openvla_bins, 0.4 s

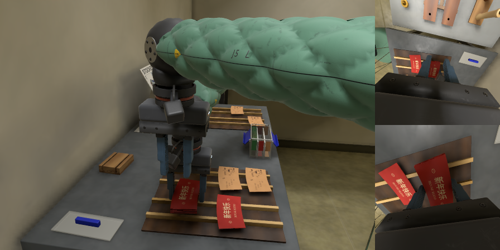R -2 170 718, 0 94 35, -99 -5 14, 63. L -21 77 526, 0 94 35, -98 -7 18, 30. Base. Camera 1221, 0 -94 -35

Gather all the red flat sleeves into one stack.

194 125 123 127 119 126 115 128 128 128 128 128 128 70 128 128 128
